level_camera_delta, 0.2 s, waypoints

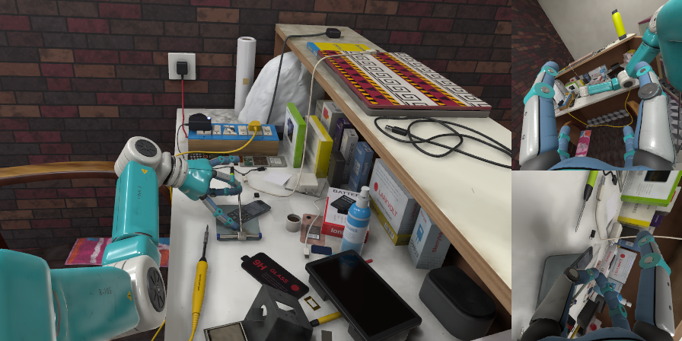R -11 474 719, 84 45 31, 54 -74 -39, 0, tips 0 -5 121, 75 0 122, 0 5 122, -81 0 119. L -568 200 389, 97 7 22, 23 -31 -92, 126, tips 0 73 123, 73 0 123, 0 -73 123, -73 0 123. Camera 528, 3 51 86, 100 -7 0

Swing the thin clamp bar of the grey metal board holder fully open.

R505519499513501505500t500516489i500500500m500475479r506500503 L502501503500500500500
